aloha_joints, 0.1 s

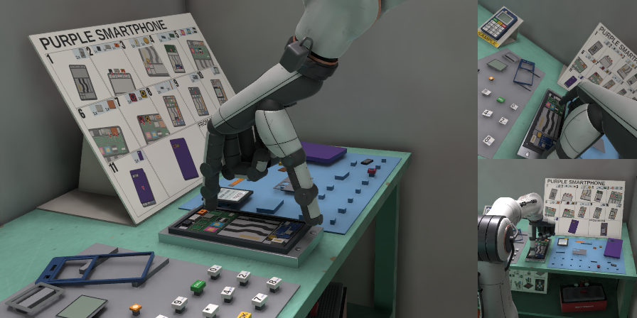R joints -3 -2 112 -18 43 0, 605 33 813, -6 0 -100, 100 -8 -6, 94, tips 22 -13 176, 22 144 178, 9 61 106, -14 57 93, -30 55 85. Torso joints 238. Base. Camera 281 654 1098, 47 -83 -30, -88 -47 -5
[-0.050, -0.037, 1.952, -0.314, 0.751, 0.004, 0.69, 0.022, -0.013, 0.176, 0.022, 0.144, 0.178, 0.009, 0.061, 0.106, -0.014, 0.057, 0.093, -0.030, 0.055, 0.085, 0.238, 0.000, 0.000, 0.000]

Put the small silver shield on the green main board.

[-0.054, -0.032, 1.969, -0.314, 0.725, 0.022, 0.73, 0.021, -0.016, 0.175, 0.022, 0.148, 0.176, 0.009, 0.061, 0.106, -0.014, 0.057, 0.093, -0.030, 0.055, 0.085, 0.238, 0.000, 0.000, 0.000]
